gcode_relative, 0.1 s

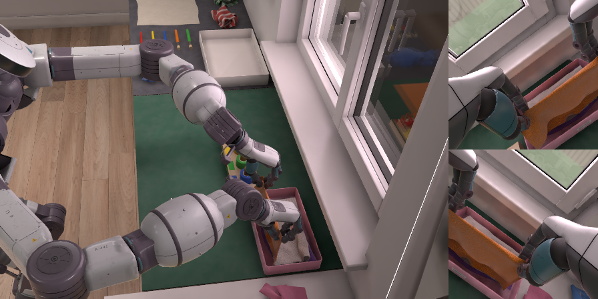R 925 -318 137, 8 2 -100, 97 22 8, 0, tips 21 52 152, 29 71 154, 6 69 153. L 901 -121 138, 7 0 -100, -100 -1 -7, 0, tips 22 -48 151, 30 -68 154, 6 -69 153. Base. Camera 675 -1175 1287, 7 72 -69, 100 -6 4

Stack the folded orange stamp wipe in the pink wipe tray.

T1 G91 G1 X2.9 Y0.0 Z-4.0 A0.0 B-0.2 C0.0 S0.0
T2 G91 G1 X2.2 Y0.6 Z-3.1 A-0.3 B-0.4 C0.0 S0.1
